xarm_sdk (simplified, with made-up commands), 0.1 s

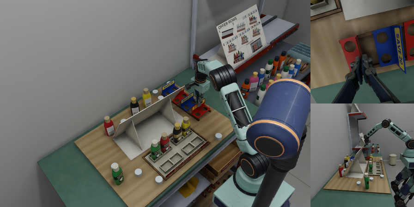R 557 -240 88, 0 0 -100, 100 1 0, 1. Base. Camera -199 662 1239, 57 -43 -70, -65 -76 -6
arm.set_servo_cartesian([556.6, -239.6, 88.0, 180.0, -0.2, 90.7])
arm.set_gripper_position(5)
base.move(0.0, 0.0, 0.0)

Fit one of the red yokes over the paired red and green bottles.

arm.set_servo_cartesian([550.0, -226.6, 126.1, 179.9, -0.2, 90.7])
arm.set_gripper_position(0)
base.move(-0.1, -0.1, 0.0)
